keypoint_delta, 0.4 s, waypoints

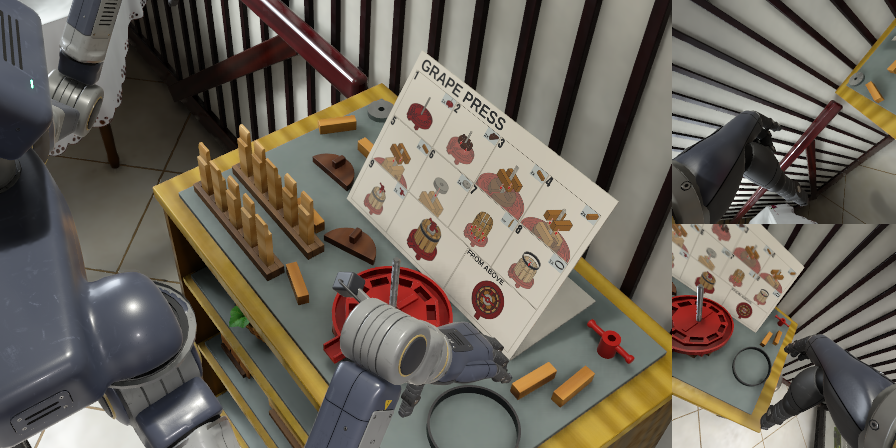R 132 899 540, 0 100 0, 82 0 57, 96, tips 15 -12 123, 21 106 124, 4 106 125, -13 107 122, -28 104 102. L -231 833 1295, -5 91 41, -85 17 -50, 71, tips 15 12 123, 15 -104 124, 6 -44 74, -10 -40 66, -22 -39 60. Base. Camera 1143, 0 75 66, 100 0 0

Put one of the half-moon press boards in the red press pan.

L471619496512504393514537411t500500500i500498500m500500500r500500500l500500500 B500500500
